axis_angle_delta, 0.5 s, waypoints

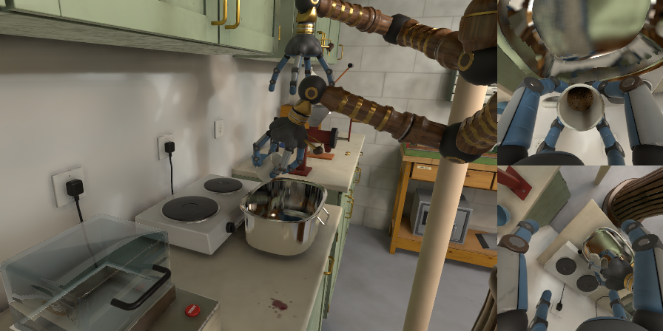R 596 -325 455, 0 0 -100, 0 100 0, 195, tips 0 -110 179, 109 0 179, 0 109 179, -109 0 179. L 633 -147 210, 43 -10 -90, -43 85 -30, 66, tips 0 44 177, 43 0 177, 1 -41 177, -42 0 177. Camera 329 789 516, 37 -88 -30, -92 -39 2

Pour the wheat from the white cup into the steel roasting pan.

right position: 0.0 0.0 0.0; rotation: -0.72 -0.69 -0.10 0.1
left position: -1.1 -1.4 0.5; rotation: -0.29 -0.49 -0.82 31.4; gripper: 5.1; thumb: 0.0 -1.0 -0.4; index: -1.5 0.2 -0.5; middle: -0.1 1.4 -0.5; ring: 1.5 0.0 -0.6
